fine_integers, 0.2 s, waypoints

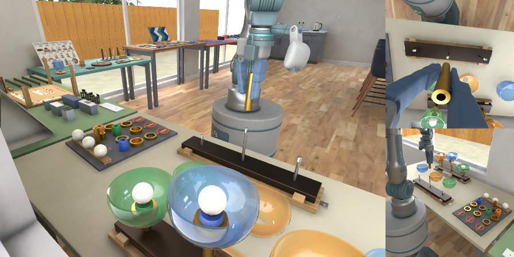R 282 326 285, 1 0 -100, -24 97 0, 21. Base. Camera 737 805 484, -43 -79 -44, -88 47 1
28217,32555,28459,-3716,31091,-36,2052,0,0,0

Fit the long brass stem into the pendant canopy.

28245,32628,27826,-3709,31103,22,1211,-3,3,0
